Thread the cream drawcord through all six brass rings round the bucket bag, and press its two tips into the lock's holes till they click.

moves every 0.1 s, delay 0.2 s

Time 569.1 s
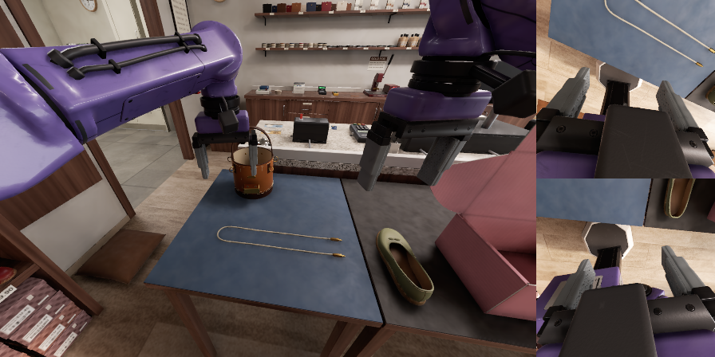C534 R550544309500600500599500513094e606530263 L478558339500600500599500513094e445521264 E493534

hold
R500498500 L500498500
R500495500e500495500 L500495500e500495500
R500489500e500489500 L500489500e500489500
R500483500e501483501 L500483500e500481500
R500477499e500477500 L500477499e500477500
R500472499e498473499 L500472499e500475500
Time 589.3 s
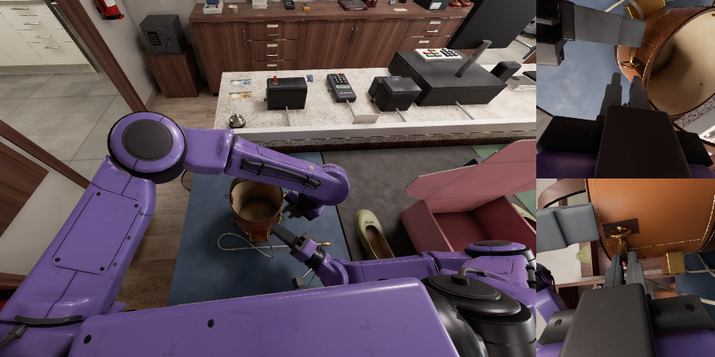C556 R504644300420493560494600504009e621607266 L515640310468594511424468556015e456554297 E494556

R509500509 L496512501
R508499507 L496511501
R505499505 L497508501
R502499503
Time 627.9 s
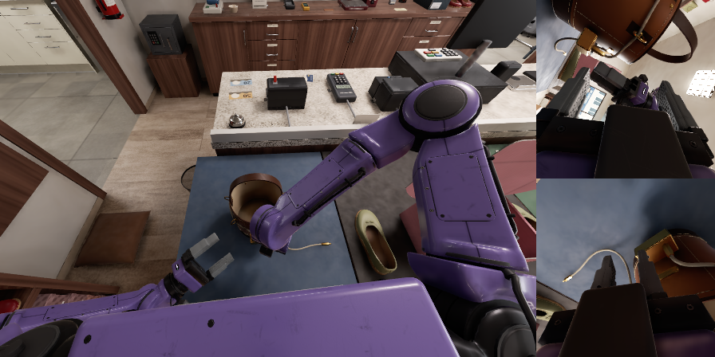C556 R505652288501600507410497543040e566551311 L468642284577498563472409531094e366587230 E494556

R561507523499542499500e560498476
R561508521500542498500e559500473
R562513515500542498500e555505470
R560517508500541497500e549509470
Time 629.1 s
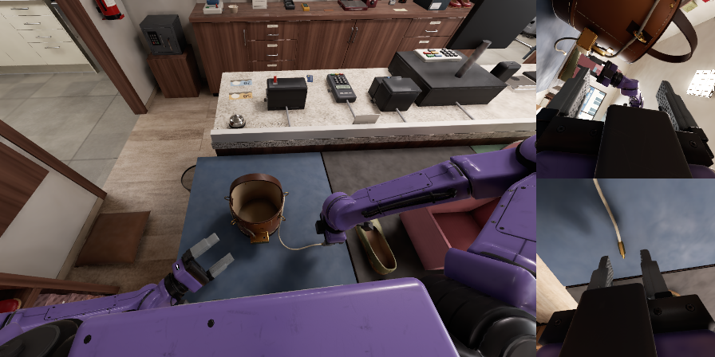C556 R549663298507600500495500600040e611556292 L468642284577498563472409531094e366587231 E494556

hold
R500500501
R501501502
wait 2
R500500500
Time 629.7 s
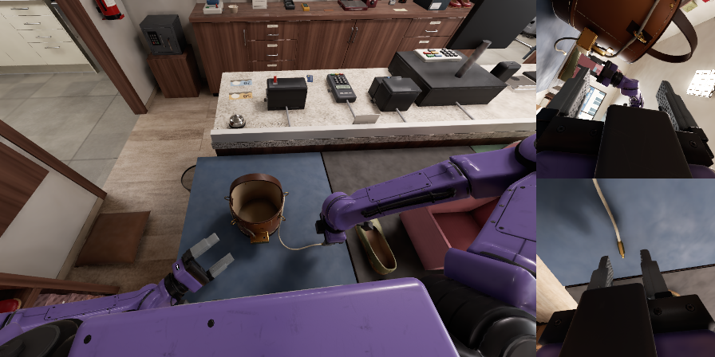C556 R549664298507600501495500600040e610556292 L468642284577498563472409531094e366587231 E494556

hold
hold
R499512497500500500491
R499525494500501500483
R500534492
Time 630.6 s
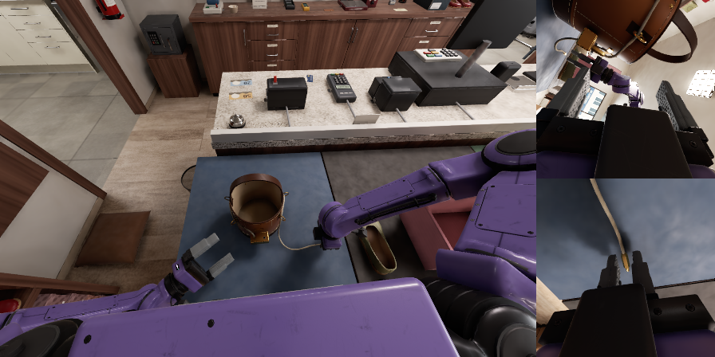C556 R549675296508600500496500600020e607562297 L468642284577498564472409531094e367587231 E494556

hold
hold
hold
R500500499500500500480
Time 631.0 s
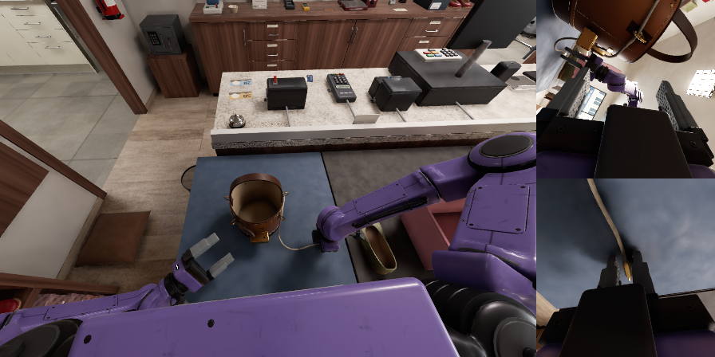C556 R549679295507600500496500600020e605566299 L468642284577498563472409531094e366587231 E494556

hold
hold
hold
hold
hold
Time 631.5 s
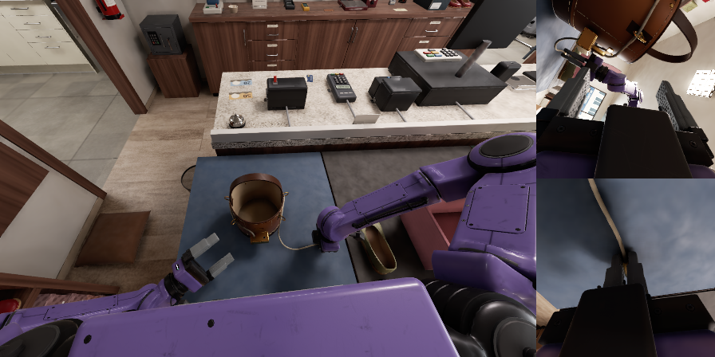C556 R549679295507600500496500600009e605566299 L468642284577498563472409531094e366587231 E494556

R494492499493498506500
R488484497486496512500
R478472495478495522500e528493473
R470464493473494530500e532506468
R465458493471495538500e534516465
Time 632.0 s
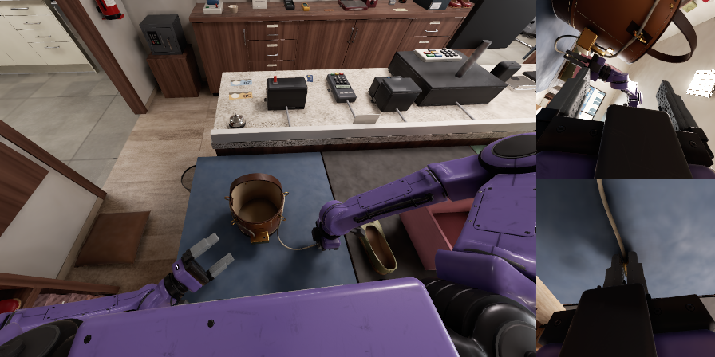C556 R547675294499600490492510599009e608564297 L468642284577498563472409531094e367587231 E494556

R463455493472496542500e527525470
R463454494475499545500
R462454494479501547500
R460457495484505548500
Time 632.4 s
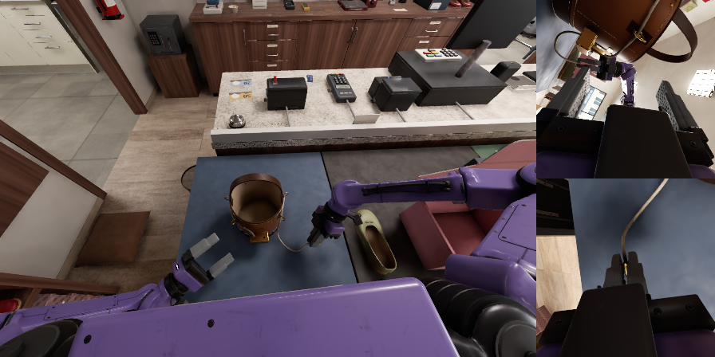C556 R535661292461582458476535591009e618567287 L468642284577498563472409531094e366587231 E494556

R457462497489510548500
R452472502497517546500
R449482506504525542500
R449494510511532532500
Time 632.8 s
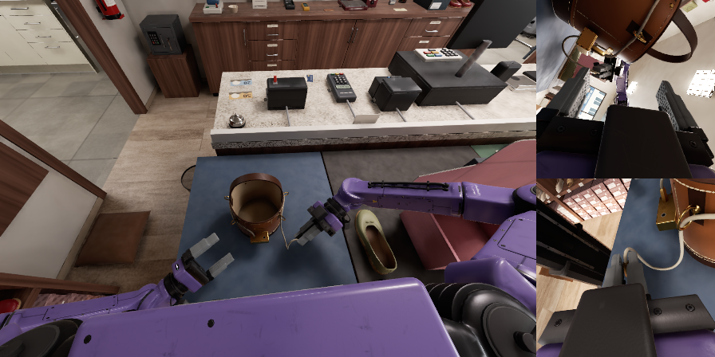C556 R520646290423539450461533586009e622576281 L468642284577498563472409531094e366587230 E494556

R452502512515536522500
R459508511515535512500
R468511509513530505500
R480510506508521500500
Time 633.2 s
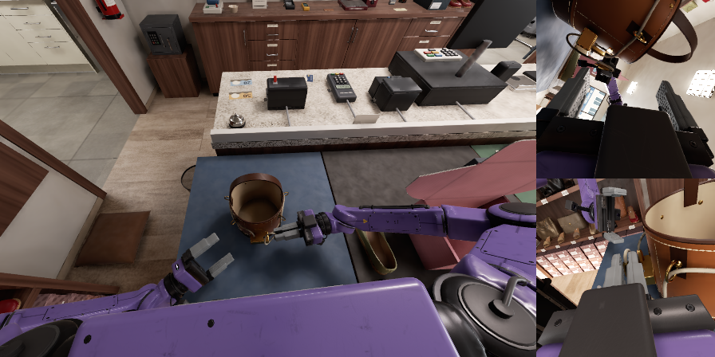C556 R502644293401509486486510599009e622589279 L468642284577498563472409531094e366587230 E494556

R491506503504511499500
hold
hold
hold
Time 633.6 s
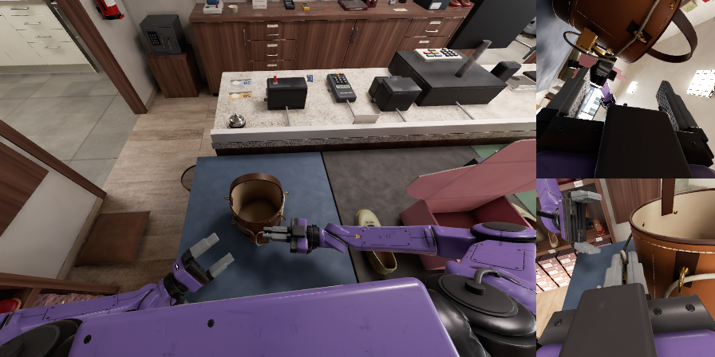C556 R496647296401508509509500600009e621600273 L468642284577498563472409531094e366587231 E494556

hold
hold
R499500499
hold
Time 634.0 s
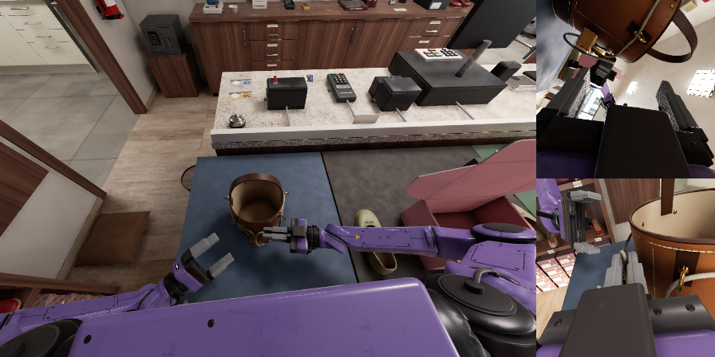C556 R496647296401508510510500600009e621601273 L468642284577498563472409531094e366587230 E494556

R499500499
hold
hold
hold
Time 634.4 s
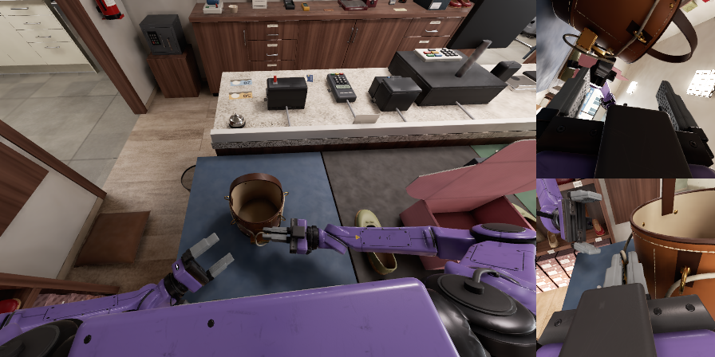C556 R496647295401507510510500600009e621601273 L468642284577498563472409531094e366587230 E494556

hold
hold
R500502500
R500504501501500500500
R500505501
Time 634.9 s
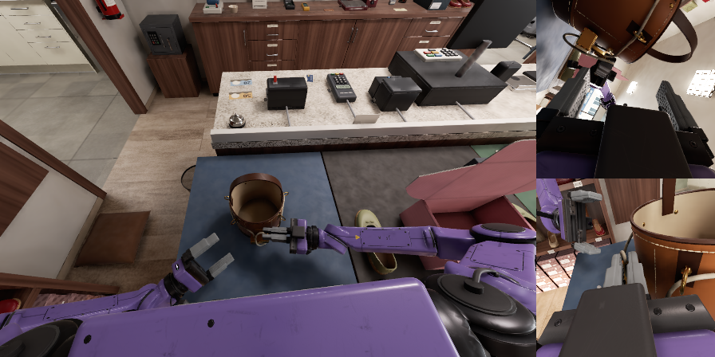C556 R495647295401507510510500600009e621601273 L468642284577498563472409531094e366587230 E494556

R500505501
R500504500
R500504500
R500506500
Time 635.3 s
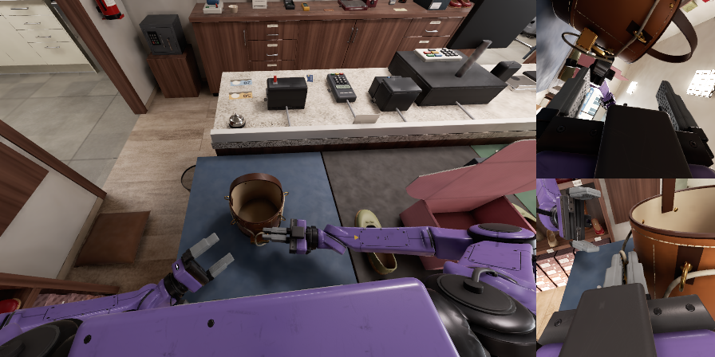C556 R495649295401507510510500600009e620602273 L468642284577498563472409531094e366587230 E494556

R500508500
R500511500
R500512500
hold
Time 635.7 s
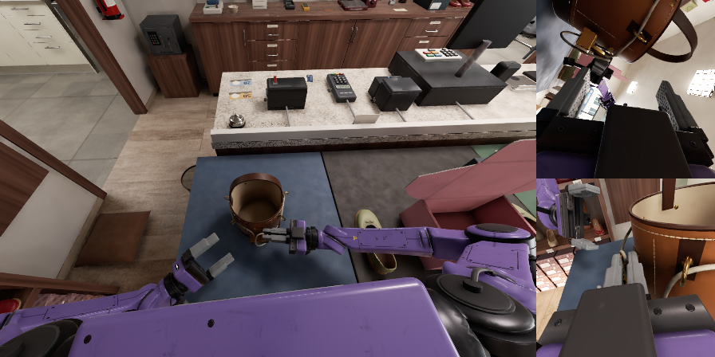C556 R495650296401507510510499600009e620603273 L468642284577498563472409531094e366587231 E494556

hold
R500501501
R500498501
R500497501
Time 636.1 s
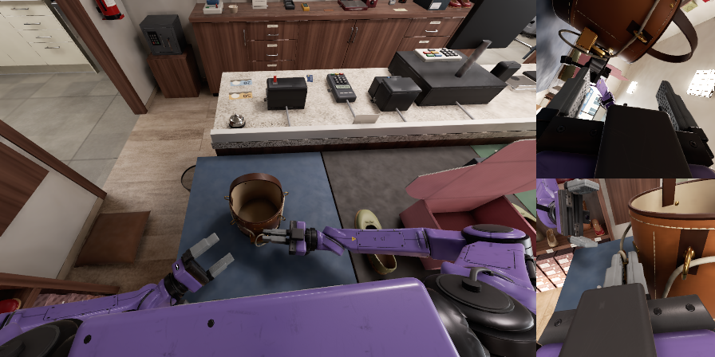C556 R495652295401506510509499600009e619604273 L468642284577498563472409531094e366587231 E494556

hold
hold
hold
hold
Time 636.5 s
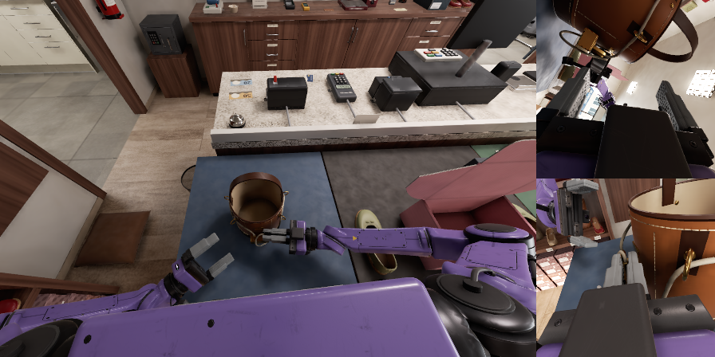C556 R495651295401508510510500600009e620603273 L468642284577498563472409531094e366587230 E494556

hold
R500501499500500500510
R501502499500500500503
R506501499
R513500498
R522497496
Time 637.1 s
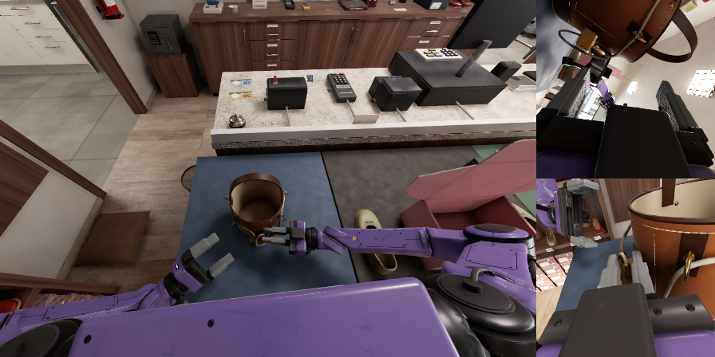C556 R495651295401507510510500600018e620603273 L468642284577498563472409531094e366587230 E494556

R529495493500500500509
R533492491
R534489490500500500519
R533487489
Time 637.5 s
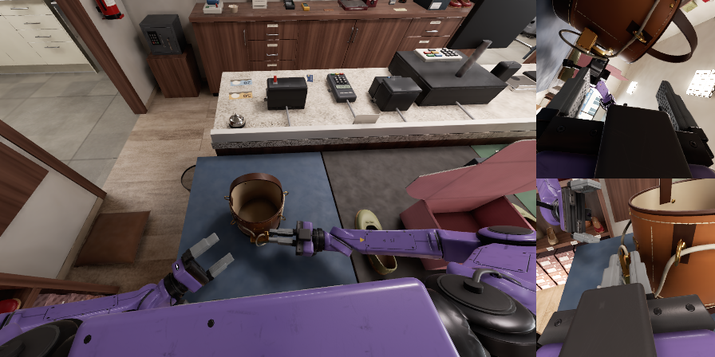C556 R502651294401508510510500600021e623598270 L468642284577498563472409531094e366587230 E494556

R530486489
R520490492
R510494497
hold
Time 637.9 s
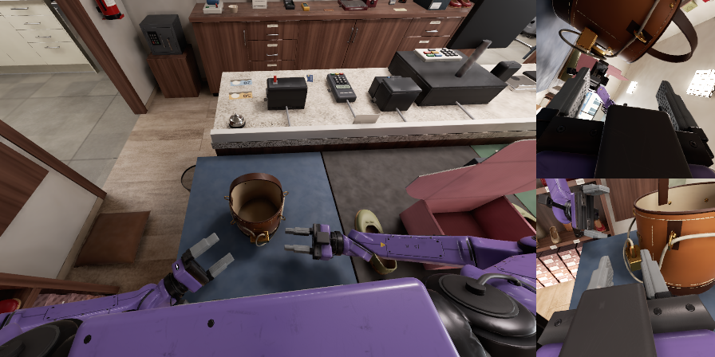C556 R514646291401508510510500599040e629588262 L468642284577498563472409531094e366587231 E494556

R500500500
hold
hold
hold
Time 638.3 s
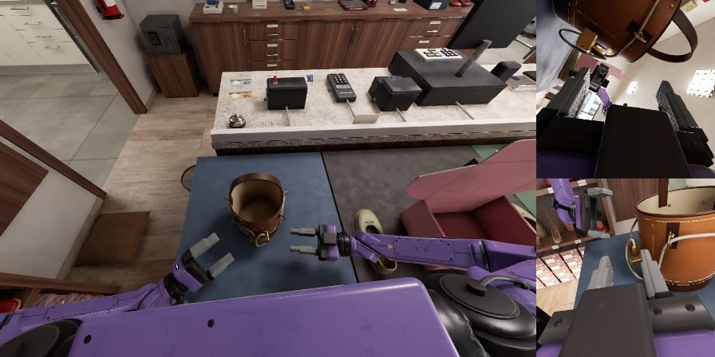C556 R516645290401508510510499600040e630586260 L468642284577498563472409531094e366587230 E494556

hold
hold
hold
hold
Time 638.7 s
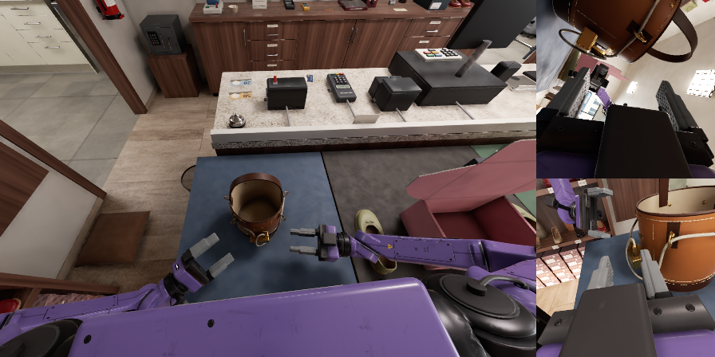C556 R516645290401508510510500600040e630586260 L468642284577498563472409531094e366587231 E494556

hold
hold
hold
hold
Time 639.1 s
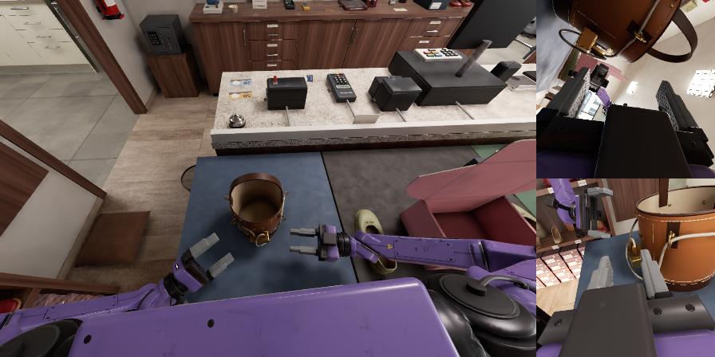C556 R516645290401508510510500600040e630586260 L468642284577498563472409531094e366587231 E494556

hold
hold
hold
hold
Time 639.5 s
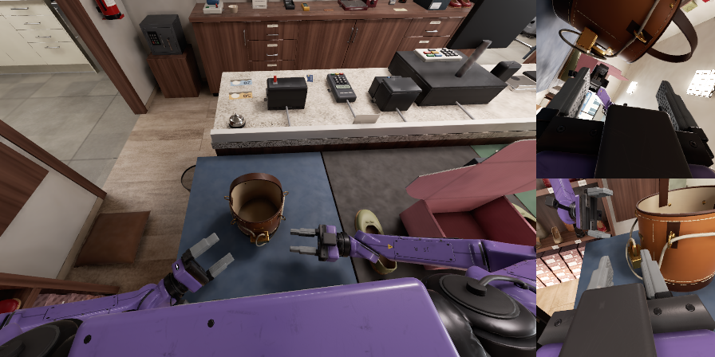C556 R516645290401508510510500600040e630586260 L468642284577498563472409531094e366587231 E494556

done
